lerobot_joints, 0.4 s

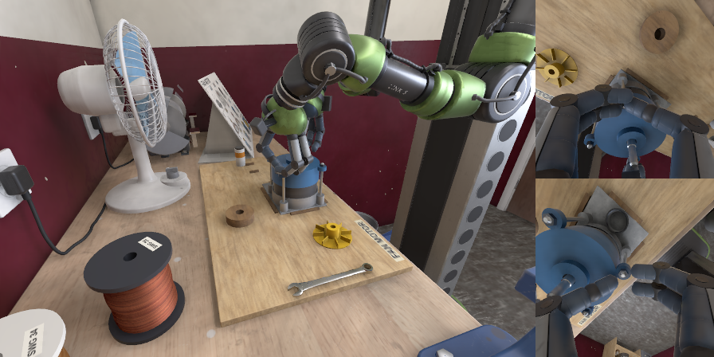R joints -34 1 111 6 -69 171, 455 46 108, 4 3 -100, -73 -68 -5, 14, tips 0 -16 129, 12 15 131, -12 15 131. L joints -2 9 101 36 -85 126, 556 131 108, 3 -5 -100, 49 -87 5, 0, tips 0 8 128, 12 0 127, -12 -10 131. Torso joints 749. Base. Camera 721 562 322, -27 -86 -44, -95 32 -3
{"right_j1.pos": -34.2, "right_j2.pos": 1.0, "right_j3.pos": 110.8, "right_j4.pos": 6.0, "right_j5.pos": -69.1, "right_j6.pos": 171.5, "right_grip.pos": 11, "right_thumb_x.pos": 0.0, "right_thumb_y.pos": -16.1, "right_thumb_z.pos": 129.4, "right_index_x.pos": 11.5, "right_index_y.pos": 15.3, "right_index_z.pos": 130.6, "right_middle_x.pos": -11.5, "right_middle_y.pos": 14.7, "right_middle_z.pos": 130.5, "left_j1.pos": -2.4, "left_j2.pos": 9.4, "left_j3.pos": 100.5, "left_j4.pos": 35.8, "left_j5.pos": -85.0, "left_j6.pos": 126.3, "left_grip.pos": 0, "left_thumb_x.pos": 0.0, "left_thumb_y.pos": 8.1, "left_thumb_z.pos": 128.2, "left_index_x.pos": 11.5, "left_index_y.pos": -0.4, "left_index_z.pos": 126.8, "left_middle_x.pos": -11.5, "left_middle_y.pos": -10.1, "left_middle_z.pos": 131.3, "t1.pos": 748.6, "forward.pos": 0.0, "left.pos": 0.0, "turn_left.pos": 0.0}

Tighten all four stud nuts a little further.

{"right_j1.pos": -34.2, "right_j2.pos": 1.0, "right_j3.pos": 110.9, "right_j4.pos": 5.9, "right_j5.pos": -69.2, "right_j6.pos": 171.5, "right_grip.pos": 11, "right_thumb_x.pos": 0.0, "right_thumb_y.pos": -16.2, "right_thumb_z.pos": 129.4, "right_index_x.pos": 11.5, "right_index_y.pos": 15.6, "right_index_z.pos": 130.4, "right_middle_x.pos": -11.5, "right_middle_y.pos": 14.5, "right_middle_z.pos": 130.2, "left_j1.pos": -1.7, "left_j2.pos": 10.7, "left_j3.pos": 98.6, "left_j4.pos": 38.9, "left_j5.pos": -89.3, "left_j6.pos": 119.0, "left_grip.pos": 0, "left_thumb_x.pos": 0.0, "left_thumb_y.pos": -6.9, "left_thumb_z.pos": 117.2, "left_index_x.pos": 11.5, "left_index_y.pos": 5.1, "left_index_z.pos": 122.7, "left_middle_x.pos": -11.5, "left_middle_y.pos": 6.8, "left_middle_z.pos": 120.3, "t1.pos": 748.5, "forward.pos": 0.0, "left.pos": 0.0, "turn_left.pos": 0.0}
